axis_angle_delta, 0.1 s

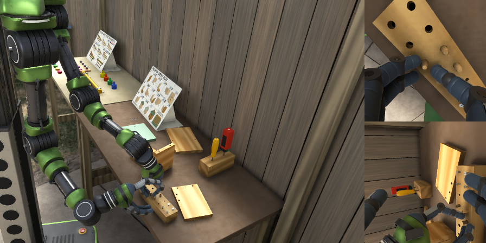R 448 -406 1012, 94 16 -31, -29 -15 -95, 96, tips 0 -57 145, 12 56 146, -12 56 147. L 468 -280 907, 0 0 -100, 93 -36 0, 12, tips 0 15 146, 12 -14 146, -12 -14 146. Base. Camera 257 -1195 1781, 28 83 -48, 96 -26 11

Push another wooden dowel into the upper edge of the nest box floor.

right position: 0.0 0.0 0.0; gripper: 9.7; thumb: 0.0 -0.1 0.0; index: 0.0 0.1 0.0; middle: 0.0 0.1 0.0
left position: 0.0 0.0 0.0; gripper: 0.3; thumb: 0.0 -0.5 0.0; index: 0.0 0.4 0.0; middle: 0.0 0.5 0.0
base: 0.0 0.0 0.0
